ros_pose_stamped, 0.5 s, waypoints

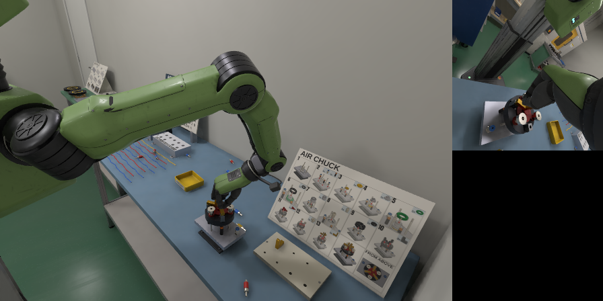R 399 -315 175, 6 24 -97, -68 72 13, 0, tips 15 42 124, 17 51 125, 7 44 73, -10 40 65. Base. Camera -98 -631 678, 75 47 -47, 54 -84 3
pose: {position: {x: 0.3992, y: -0.3146, z: 0.1746}, orientation: {x: -0.363, y: 0.924, z: 0.100, w: 0.071}}
gripper: {position: 0.0000}
thumb: {thumb_x: 0.0149, thumb_y: 0.0418, thumb_z: 0.1243}
index: {index_x: 0.0165, index_y: 0.0512, index_z: 0.1252}
middle: {middle_x: 0.0067, middle_y: 0.0438, middle_z: 0.0733}
ring: {ring_x: -0.0099, ring_y: 0.0403, ring_z: 0.0648}
base: {forward: 0.0000, left: 0.0000, turn_left: 0.000}

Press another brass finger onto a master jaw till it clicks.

pose: {position: {x: 0.3991, y: -0.3140, z: 0.1661}, orientation: {x: -0.364, y: 0.924, z: 0.095, w: 0.074}}
thumb: {thumb_x: 0.0148, thumb_y: 0.0442, thumb_z: 0.1228}
index: {index_x: 0.0174, index_y: 0.0492, index_z: 0.1253}
middle: {middle_x: 0.0067, middle_y: 0.0438, middle_z: 0.0674}
ring: {ring_x: -0.0099, ring_y: 0.0403, ring_z: 0.0593}
